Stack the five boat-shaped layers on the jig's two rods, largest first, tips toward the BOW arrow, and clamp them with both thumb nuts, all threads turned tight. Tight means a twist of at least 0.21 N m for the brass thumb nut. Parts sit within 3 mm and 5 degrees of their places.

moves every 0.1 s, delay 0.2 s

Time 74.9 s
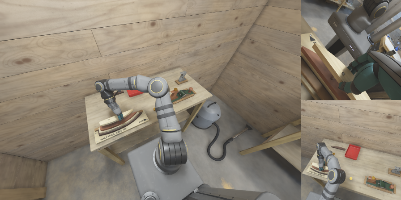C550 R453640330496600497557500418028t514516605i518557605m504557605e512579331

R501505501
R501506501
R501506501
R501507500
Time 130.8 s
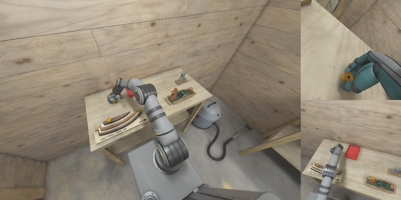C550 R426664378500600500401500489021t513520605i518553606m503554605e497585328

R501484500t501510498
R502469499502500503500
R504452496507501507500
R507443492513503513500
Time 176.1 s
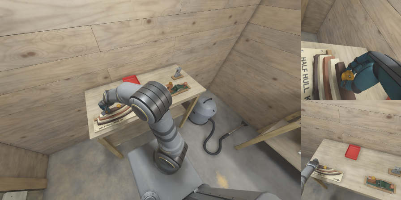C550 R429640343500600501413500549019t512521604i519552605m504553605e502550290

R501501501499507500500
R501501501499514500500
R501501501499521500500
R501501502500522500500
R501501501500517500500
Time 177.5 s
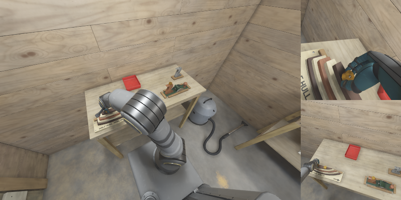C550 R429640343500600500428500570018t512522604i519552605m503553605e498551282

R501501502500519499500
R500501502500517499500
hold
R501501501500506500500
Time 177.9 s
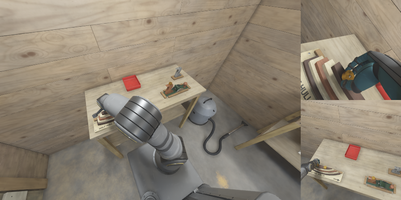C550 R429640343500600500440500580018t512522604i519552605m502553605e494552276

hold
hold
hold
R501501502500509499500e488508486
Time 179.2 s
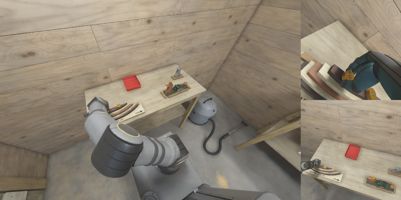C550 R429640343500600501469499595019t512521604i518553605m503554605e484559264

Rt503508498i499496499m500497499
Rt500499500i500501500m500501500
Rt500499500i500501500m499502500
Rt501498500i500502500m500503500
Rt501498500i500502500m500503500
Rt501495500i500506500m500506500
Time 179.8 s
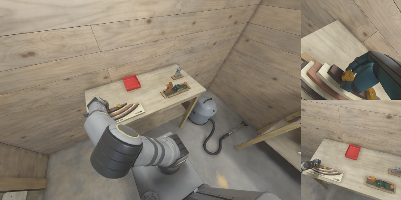C550 R429640343500600500470500595023t511519605i518555605m503555605e484560264

Rt501493500i500510500m500509500
Rt501495500i500508500
Rt500498500
hold
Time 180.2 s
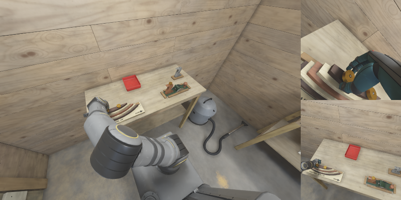C550 R429641343500600500470500596036t512514605i518562605m503562605e484560264

hold
R500497501
R501489501
R501477500500500501500
R503462499503500504500
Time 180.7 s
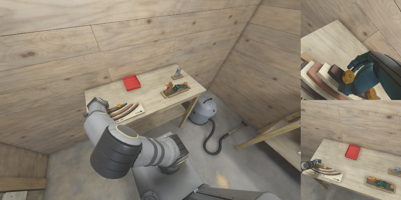C550 R429640343500600500470500596039t513513605i518565605m503566605e484559264

R505453498505500507500
R505461498e526484494
R504477499e522486505
Re517487515
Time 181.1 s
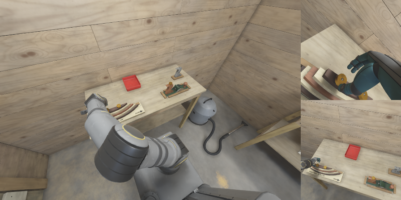C550 R429629343496600504470495595039t512513605i518565605m503566605e492555261

Re516489520
Re515489522
R502493500503500504500t500495500i500505500m500505500e520489515
R505484498507500510500t500490500i500511500m500510500
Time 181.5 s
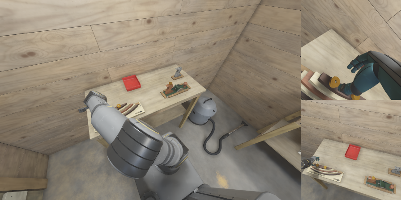C550 R430626342494600505471494595039t512513605i518565605m503566605e497551267

R508477495511500515500
R511475493513500518500
R510476493512500517500
R509478494510500515500
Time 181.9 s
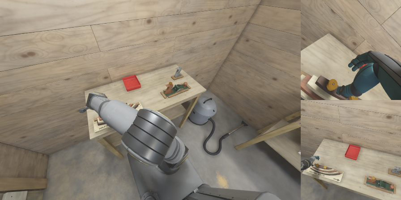C550 R431621342484598513472483595057t512505605i518575605m503574606e505548265

R506482496507500511500
R504489498504500507500
hold
hold
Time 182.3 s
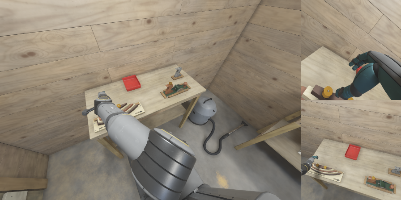C550 R433614340469592523475469592060t512503605i518576605m503575605e508550254

hold
hold
hold
hold
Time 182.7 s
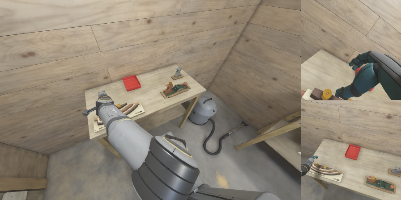C550 R433613340467591524476468592060t512503605i518576605m503575605e508550254

R501500502
hold
hold
hold
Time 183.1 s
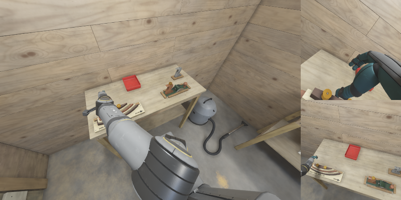C550 R433613340467591524476468592060t512503605i518576605m503575605e508550254

hold
hold
hold
hold
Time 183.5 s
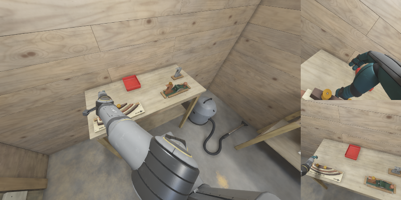C550 R433613340467591524476468592060t512503605i518576605m503575605e508550254

done
